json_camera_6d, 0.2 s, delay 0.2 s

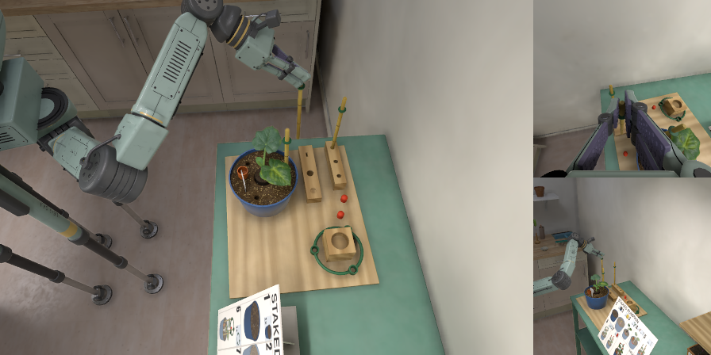R 73 -230 737, 81 40 44, -16 86 -49, 8. Base. Camera 881, -4 -50 -87
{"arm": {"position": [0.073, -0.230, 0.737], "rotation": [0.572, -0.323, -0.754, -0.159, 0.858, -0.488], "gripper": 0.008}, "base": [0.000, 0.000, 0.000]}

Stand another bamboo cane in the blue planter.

{"arm": {"position": [-0.016, -0.236, 0.708], "rotation": [0.578, -0.320, -0.751, -0.160, 0.858, -0.489], "gripper": 0.000}, "base": [0.000, 0.000, 0.000]}
